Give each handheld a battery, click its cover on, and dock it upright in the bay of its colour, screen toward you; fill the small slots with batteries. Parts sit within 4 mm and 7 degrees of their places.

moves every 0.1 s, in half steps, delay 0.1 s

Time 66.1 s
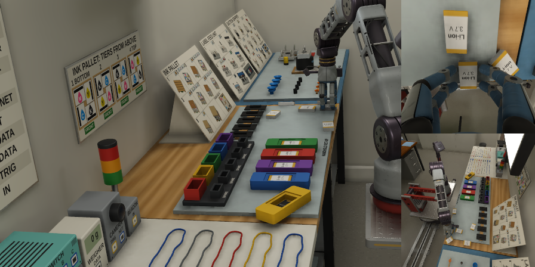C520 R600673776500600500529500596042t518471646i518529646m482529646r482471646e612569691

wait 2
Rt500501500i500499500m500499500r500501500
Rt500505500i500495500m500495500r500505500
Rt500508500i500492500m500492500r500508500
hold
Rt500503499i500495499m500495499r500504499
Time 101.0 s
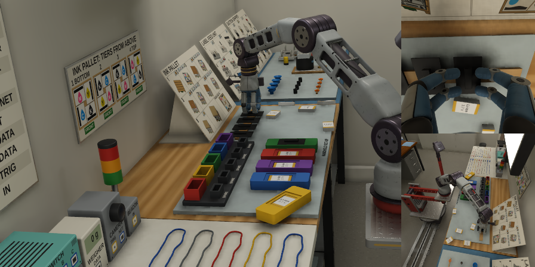C520 R528675777500600500525500597024t518480631i518520630m482520631r482480631e576590699

hold
hold
hold
Rt500504500i500497500m500496500r500503500
Rt500506500i500495500m500495500r500505500
Rm500495500
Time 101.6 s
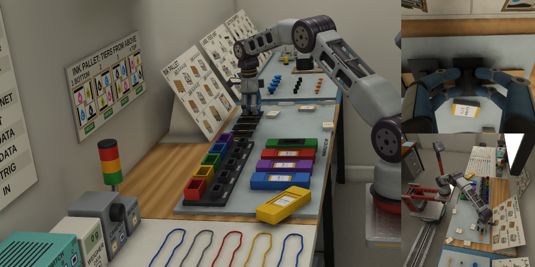C520 R528676777500600500525500597021t518482631i518519630m482518631r482481630e576590699

Rt500504500i500495500m500495500r500505500
Rt500503500i500495500m500495500r500505500
Ri500495500r500505500
Rt500499499i500498499m500498499r500502499
Rt500501498i500496497m500495497r500504497
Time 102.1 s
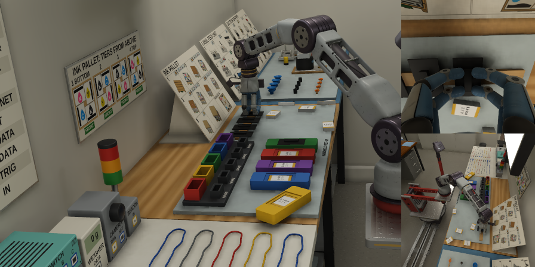C520 R528675777500600500525500597011t518486631i518513631m482513631r482486631e576590699

Rt500504496i500493495m500492495r500507495
Rr500508495
Ri500494497
Rt500503498
Rr500507497
